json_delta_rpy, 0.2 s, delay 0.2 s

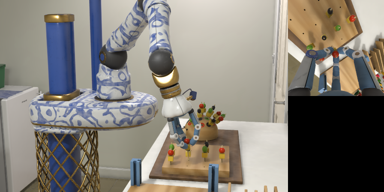R 411 -423 106, 30 6 -95, 48 -87 10, 14, tips 0 -16 146, 11 7 146, -13 8 147. Base. Camera 558 -1656 503, -22 96 -20, 98 22 -1

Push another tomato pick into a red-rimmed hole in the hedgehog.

{"arm": {"position": {"x": 0.0, "y": 0.5, "z": 7.4}, "rotation": {"roll": 0.3, "pitch": -0.2, "yaw": -0.3}, "grip": 0.00}}
